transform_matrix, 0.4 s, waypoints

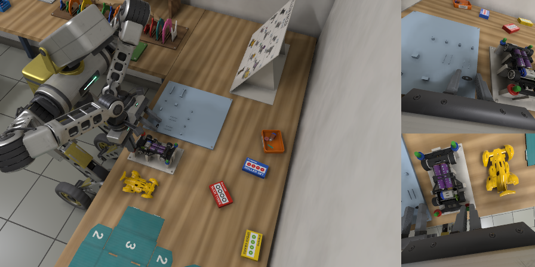R 358 -134 70, 20 2 -98, 8 -100 0, 8. L 366 22 23, 81 7 -58, 8 -100 0, 32. Base. Camera 784 -617 1034, -20 54 -82, 91 41 5
right matrix: 0.977 0.077 0.200 0.358 0.075 -0.997 0.015 -0.134 0.200 0.000 -0.980 0.070; gripper: 0.008
left matrix: 0.579 0.085 0.811 0.366 0.049 -0.996 0.069 0.022 0.814 0.000 -0.581 0.023; gripper: 0.032
base: 0.000 0.000 0.000

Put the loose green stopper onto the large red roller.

right matrix: 0.977 0.068 0.200 0.360 0.067 -0.998 0.013 -0.135 0.200 0.000 -0.980 0.069; gripper: 0.000
left matrix: 0.584 0.084 0.807 0.366 0.049 -0.996 0.069 0.022 0.810 -0.001 -0.586 0.021
